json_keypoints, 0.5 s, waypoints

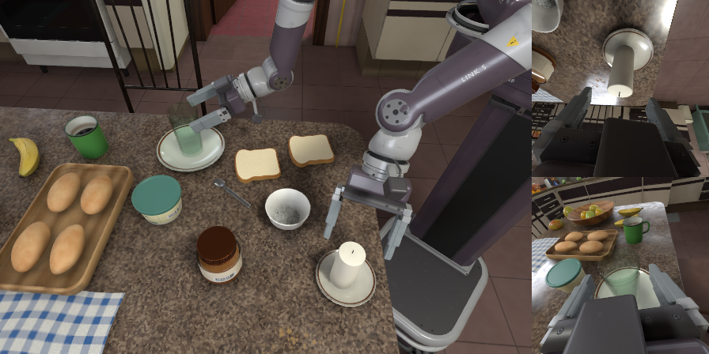R 429 -634 127, 77 -52 -37, -56 -83 -1, 94. L 461 -144 142, 50 19 -85, -36 93 0, 94. Camera 770 -70 644, -46 -44 -77, -69 73 0
{"right": {"points": [336.4, -571.7, 170.8, 460.7, -587.5, 127.0, 396.6, -681.4, 126.4]}, "left": {"points": [401.0, -166.6, 243.4, 440.2, -90.9, 141.6, 481.0, -197.1, 141.9]}}

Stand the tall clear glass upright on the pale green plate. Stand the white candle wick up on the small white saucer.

{"right": {"points": [304.5, -549.7, 216.5, 429.0, -565.2, 173.0, 365.2, -659.3, 172.3]}, "left": {"points": [393.5, -169.8, 280.6, 432.1, -93.6, 178.9, 473.2, -199.7, 178.7]}}
